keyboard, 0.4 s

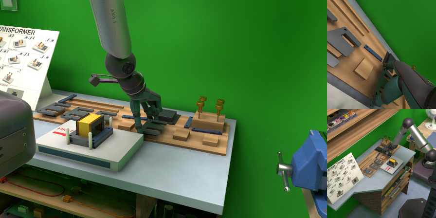R -32 333 750, 23 97 -9, 29 2 96, 96, tips 15 -4 125, 22 115 120, 4 113 124, -10 40 66, -21 39 59. Base. Camera 361, 2 34 94, 100 -6 0

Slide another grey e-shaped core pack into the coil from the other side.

> x18 thumb 0 18 -1 index -1 -9 3 middle 0 -18 3
